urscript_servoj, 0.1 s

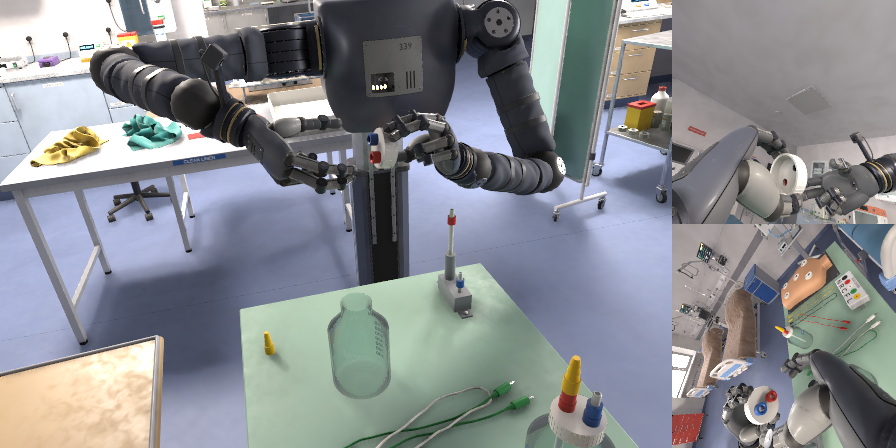R joints 101 75 -103 114 137 -31 57, 501 -166 402, -13 98 -15, 88 4 -48, 82, tips 15 -2 124, 24 95 125, 7 95 126, -10 40 66, -22 39 59. L joints 24 17 -47 112 72 9 -1, 489 -93 392, 31 -95 3, -54 -20 -82, 51, tips 15 -14 124, 24 -79 125, 6 -80 125, -11 -42 56, -22 -42 51. Torso joints 770. Base. Camera 1173 -233 652, -87 7 -48, 12 99 -8
servoj([1.7647, 1.3154, -1.7961, 1.9870, 2.3986, -0.5478, 0.9939]) # right
rq_move(37) # right
set_thumb([0.015, -0.002, 0.124]) # right
set_index([0.024, 0.095, 0.125]) # right
set_middle([0.007, 0.095, 0.126]) # right
set_ring([-0.010, 0.040, 0.066]) # right
set_little([-0.022, 0.039, 0.059]) # right
servoj([0.4152, 0.2976, -0.8120, 1.9559, 1.2515, 0.1650, -0.0254]) # left
rq_move(120) # left
set_thumb([0.015, -0.014, 0.124]) # left
set_index([0.024, -0.079, 0.125]) # left
set_middle([0.006, -0.080, 0.125]) # left
set_ring([-0.011, -0.042, 0.056]) # left
set_little([-0.022, -0.042, 0.051]) # left
set_torso([0.770])
set_base([0.000, 0.000, 0.0000])

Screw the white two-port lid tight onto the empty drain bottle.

servoj([1.7679, 1.3030, -1.8034, 2.0004, 2.3772, -0.5259, 1.0203]) # right
rq_move(45) # right
set_thumb([0.015, 0.002, 0.125]) # right
set_index([0.024, 0.093, 0.125]) # right
set_middle([0.007, 0.093, 0.126]) # right
set_ring([-0.010, 0.041, 0.065]) # right
set_little([-0.021, 0.038, 0.058]) # right
servoj([0.4162, 0.3004, -0.8125, 1.9566, 1.2519, 0.1652, -0.0238]) # left
rq_move(159) # left
set_thumb([0.016, -0.036, 0.121]) # left
set_index([0.023, -0.068, 0.124]) # left
set_middle([0.005, -0.069, 0.123]) # left
set_ring([-0.011, -0.043, 0.056]) # left
set_little([-0.021, -0.041, 0.052]) # left
set_base([0.000, 0.000, 0.0004])
